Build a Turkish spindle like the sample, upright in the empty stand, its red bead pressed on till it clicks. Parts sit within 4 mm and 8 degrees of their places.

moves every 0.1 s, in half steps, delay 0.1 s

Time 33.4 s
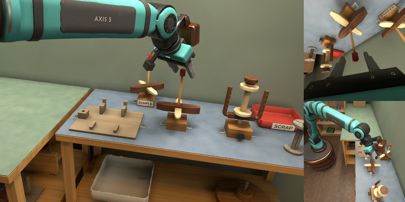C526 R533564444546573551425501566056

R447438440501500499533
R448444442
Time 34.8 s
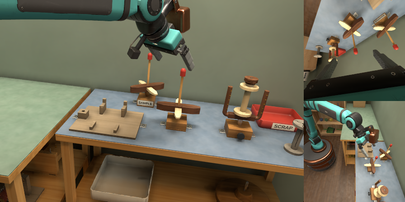C526 R523553433546573551425501566110

hold
hold
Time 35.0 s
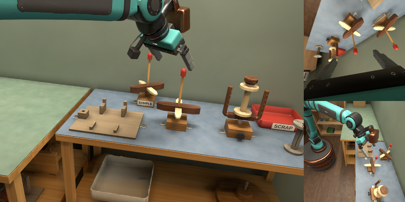C526 R523553433546573551425501566110

hold
hold
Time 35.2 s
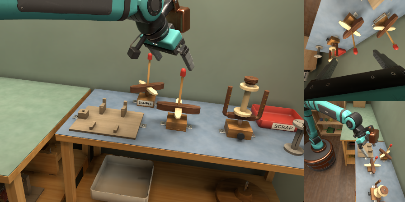C526 R523553433546573551425501566110

hold
hold
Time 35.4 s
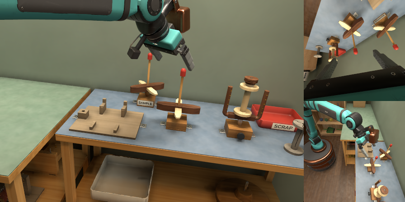C526 R523553433546573551425501566110

hold
hold
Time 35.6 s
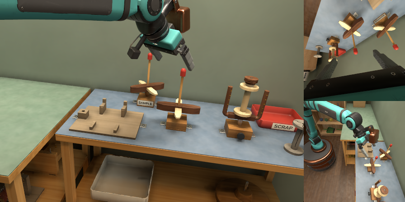C526 R523553433546573551425501566110

hold
hold
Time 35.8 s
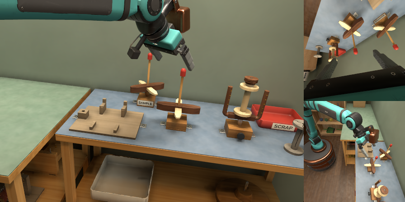C526 R523553433546573551425501566110

done
